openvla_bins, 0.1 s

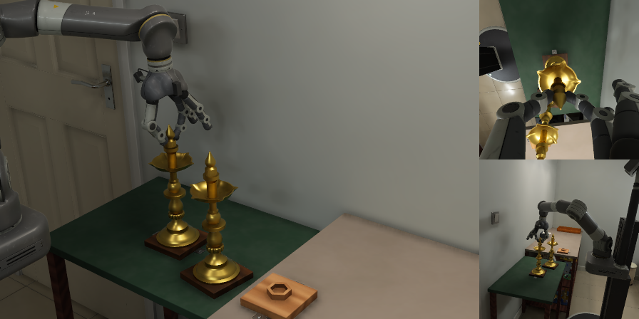R -176 -63 1810, 8 89 44, 72 -36 59, 17, tips 0 -21 175, 30 104 172, 0 19 178, -30 100 174. Base. Camera 1002, -3 -91 -41

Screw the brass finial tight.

128 128 128 128 125 127 5 128 123 130 128 130 127 128 136 131 128 130 127 128 128 128
